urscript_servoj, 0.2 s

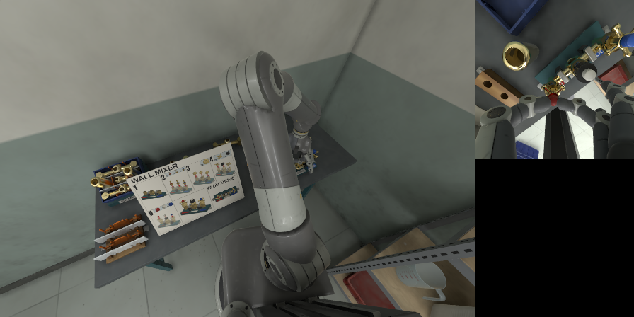R joints -26 39 -58 117 21 60 46, 473 -178 125, -9 -3 -100, -44 -90 6, 9, tips 0 -19 158, 30 95 176, 0 13 161, -30 95 176. Torso joints 810. Camera 13 148 820, 59 -8 -80, -13 -99 0
servoj([-0.4507, 0.6738, -1.0128, 2.0456, 0.3743, 1.0440, 0.8089])
rq_move(239)
set_thumb([0.000, -0.019, 0.158])
set_index([0.030, 0.095, 0.176])
set_middle([0.000, 0.013, 0.161])
set_ring([-0.030, 0.095, 0.176])
set_torso([0.810])

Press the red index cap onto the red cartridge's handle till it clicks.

servoj([-0.4403, 0.6842, -1.0024, 2.0442, 0.3861, 1.0357, 0.8047])
rq_move(255)
set_thumb([0.000, -0.002, 0.148])
set_middle([0.000, -0.014, 0.141])
